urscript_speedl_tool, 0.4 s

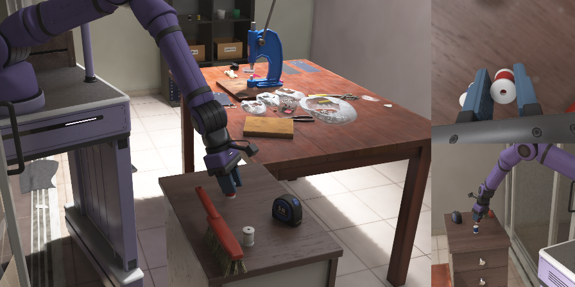R 45 614 1093, 31 94 -15, -44 0 -90, 26. Camera 1481, 0 41 91, 100 -1 0

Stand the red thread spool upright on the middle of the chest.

speedl(in_tool([0.044, 0.002, 0.060, 0.00, 0.00, 0.00]), a=5)
rq_move(196)
